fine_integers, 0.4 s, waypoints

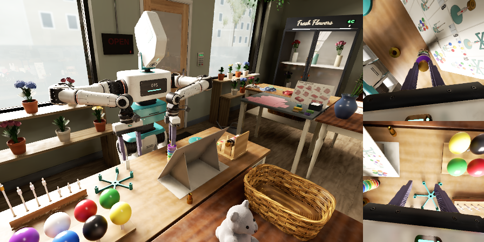R 433 -331 218, 15 -1 -99, -10 -99 0, 68. L 396 -52 182, 0 0 -100, 92 -38 0, 30. Base. Camera 1174 -702 733, -68 63 -38, 67 74 3
43298,-33065,21788,31221,-1644,2327,6780,39593,-5186,18250,26084,17448,-11,3023,0,0,0

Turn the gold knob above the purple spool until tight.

43302,-33063,21789,31221,-1643,2328,6779,39605,-5180,17946,29676,10193,-8,2319,4,3,1
